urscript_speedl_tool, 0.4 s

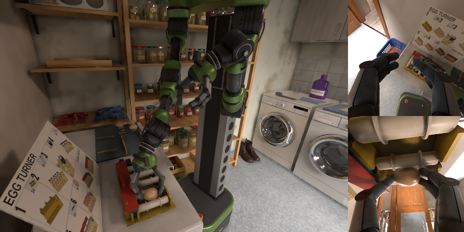R -77 486 456, 20 87 -44, 92 0 40, 48, tips 0 -32 145, 12 34 147, -12 31 146. L 41 149 474, -43 71 -55, -79 0 61, 29, tips 0 24 146, 12 -23 146, -12 -23 147. Base. Camera 1388, 1 37 93, 100 -2 0

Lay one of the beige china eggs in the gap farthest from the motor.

speedl(in_tool([0.000, 0.000, 0.000, 0.00, 0.00, 0.00]), a=5) # right
rq_move(148) # right
set_thumb([0.000, -0.029, 0.004]) # right
set_index([0.000, 0.024, 0.002]) # right
set_middle([0.000, 0.026, 0.004]) # right
speedl(in_tool([0.000, 0.000, 0.001, 0.00, 0.00, 0.00]), a=5) # left
rq_move(195) # left
set_thumb([0.000, 0.000, 0.000]) # left
set_index([0.000, 0.000, 0.000]) # left
set_middle([0.000, 0.000, 0.000]) # left
set_base([0.000, 0.000, 0.000])
